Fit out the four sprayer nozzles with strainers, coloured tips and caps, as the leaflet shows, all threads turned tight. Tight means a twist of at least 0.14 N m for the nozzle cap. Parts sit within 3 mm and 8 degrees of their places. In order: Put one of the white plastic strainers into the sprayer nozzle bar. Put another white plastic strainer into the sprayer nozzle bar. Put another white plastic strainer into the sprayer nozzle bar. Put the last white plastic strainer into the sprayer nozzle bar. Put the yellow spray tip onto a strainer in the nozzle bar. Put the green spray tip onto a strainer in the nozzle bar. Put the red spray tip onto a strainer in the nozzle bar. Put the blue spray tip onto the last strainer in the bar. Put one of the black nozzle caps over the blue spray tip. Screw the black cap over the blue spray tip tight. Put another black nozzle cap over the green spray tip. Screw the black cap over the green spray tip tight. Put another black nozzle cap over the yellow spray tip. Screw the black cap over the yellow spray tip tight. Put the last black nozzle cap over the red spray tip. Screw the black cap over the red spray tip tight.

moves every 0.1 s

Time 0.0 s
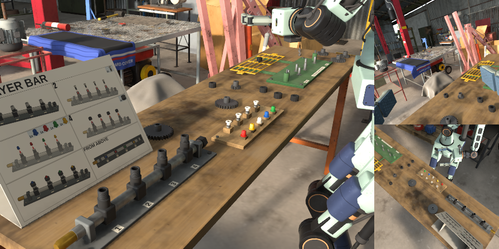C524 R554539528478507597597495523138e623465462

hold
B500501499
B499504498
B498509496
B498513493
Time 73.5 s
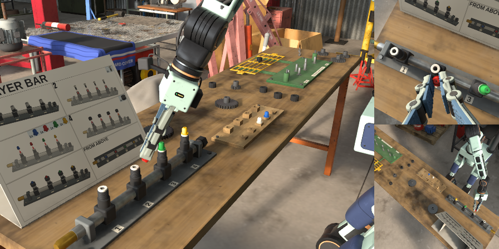C524 R476596437457590498492499600012e559473476

R487500499
R484502499
R487503498
R492505499
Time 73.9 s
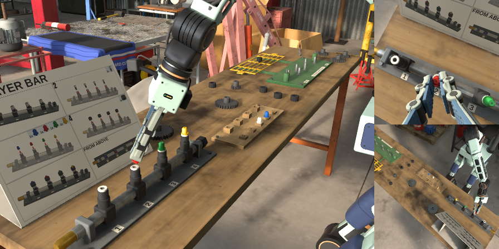C524 R470597437458591498492499600012e555477477

R497508500
R499509500
R500507500
R500504500
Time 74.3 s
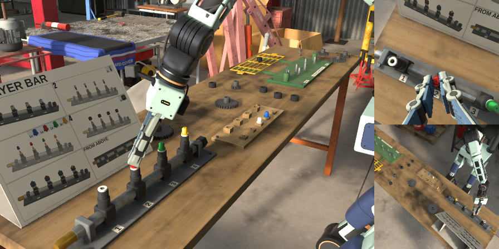C524 R469600437457590498492499600012e553479476

R500502500
hold
hold
R500501500500500500528
hold
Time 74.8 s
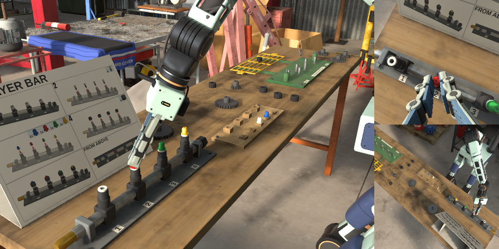C524 R469600437457590498492499600014e553479476

hold
hold
hold
hold
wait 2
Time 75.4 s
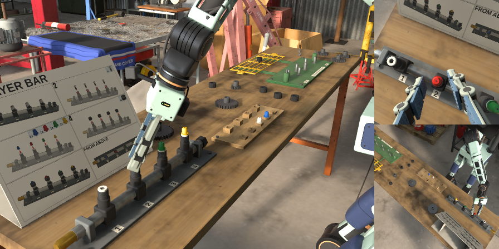C524 R469600437457590498492499600041e553479476

R500493500
R503486503
R512484514500504499500
R523487527500508498500e522483510
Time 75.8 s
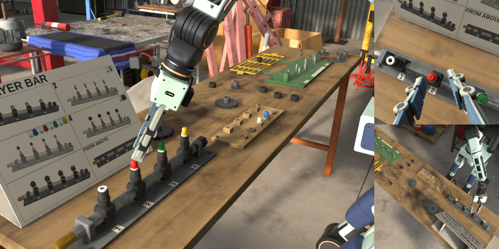C524 R473595441458591499496499600041e557476477

R529492536500510498500
R533496540500511498500
R535499542500512498500
R535500541500512498500
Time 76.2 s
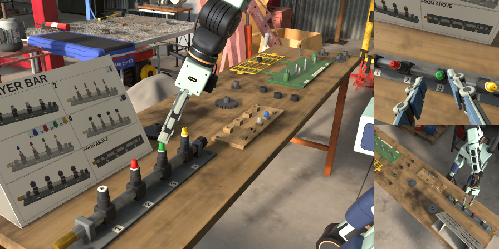C524 R487593458460592506513499599041e569467479

R535501541501512498500
R534500541501512499500
R534500540501512499500
R535501542501512499500
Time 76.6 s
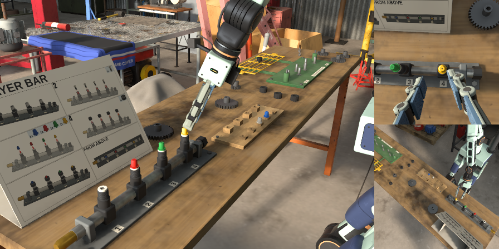C524 R503593476463592514531498595041e579460478

R535501542501512499500e520490500
R534500540501512499500e518491500
R535500541502512500500e518492499
R534501541502512500500e517493499
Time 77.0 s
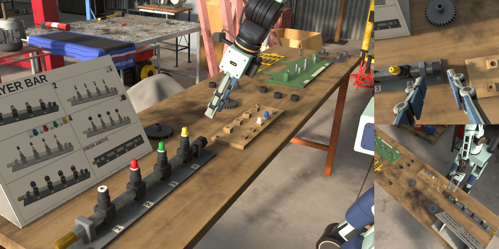C524 R518593494466591521547497588041e588455478

R534501541501512500500
R534501542501512500500
R535500541502512501500
R534501540502512501500
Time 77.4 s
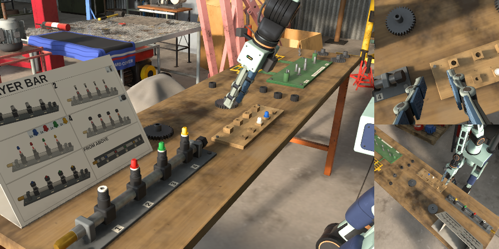C524 R532593509469591528561497579041e595453478

R534503541502512501500
R534506540502512502500
R534510539502512502500
R534514540502512502500
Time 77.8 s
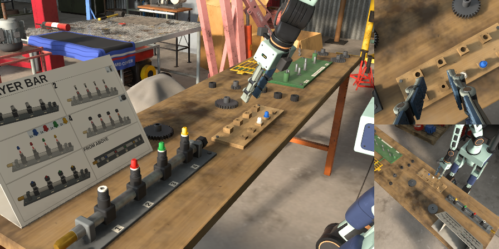C524 R549597529472589536576497565041e603455487

R531519538502512502500
R530523537503512503500
R528525534503511503500
R525524529502510502500
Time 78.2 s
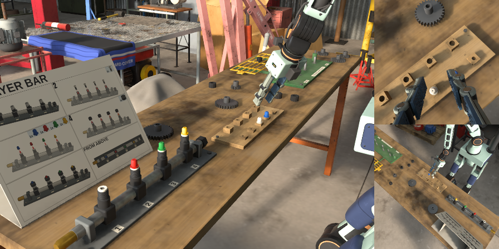C524 R562607544475587543586499552041e613465505

R518519521502507502500
R511512514502505501500
R506505506
hold
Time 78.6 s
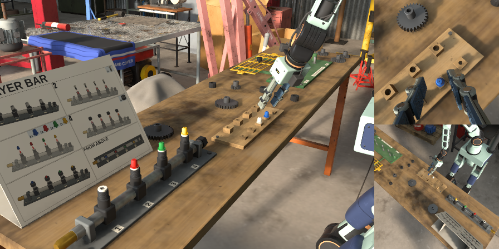C524 R567611550477586546589499546041e617471512

R500500500500500500500
hold
R500501500
R500505500
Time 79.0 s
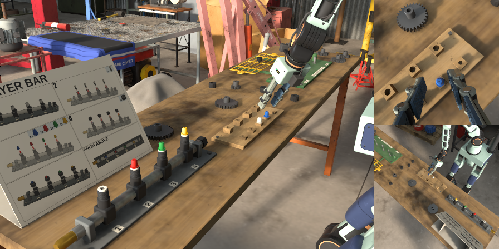C524 R567612550477586546589499546041e618471513

R500510501
R500514502
R500514503
R500512502
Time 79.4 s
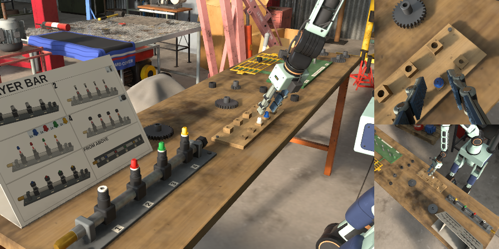C524 R567617551477586546589499546041e618476517

R501510500
R500505499
R500502500
hold
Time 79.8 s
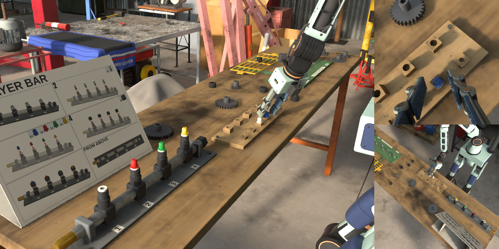C524 R567620551477586546589499546041e618479520

R500500500500500500460
hold
hold
hold
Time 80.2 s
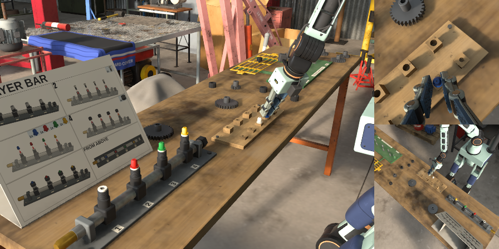C524 R567619551477586546589499546014e618479520

hold
hold
hold
hold
R500493500
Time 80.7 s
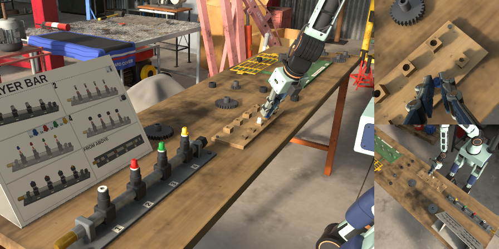C524 R567619550477586546589499546013e618479520

R500484500
R499472498
R497464496499499500500
R493461492499497499500
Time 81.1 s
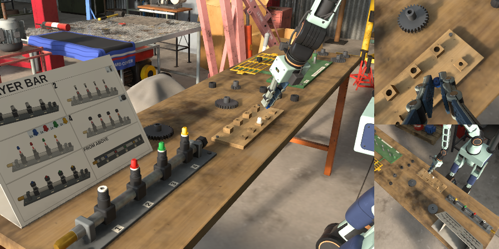C524 R566608550476586546588499547013e617468509

R489462486499496499500
R483466478499494499500
R477472470499492498500
R473483464498490498500
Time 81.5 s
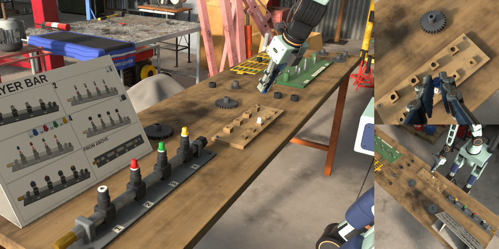C524 R559593540474587542584498555013e610455488

R470492460498489498500
R468498458498488498500
R468500457498488498500
R468500457498488499500
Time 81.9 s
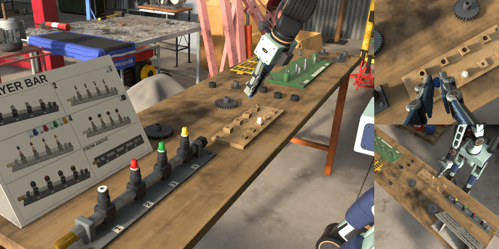C524 R545591522471589536573497568013e602452479

R468499458498488499500
R468499458498488499500e487500491
R467500457498488499500
R468500459498488500500
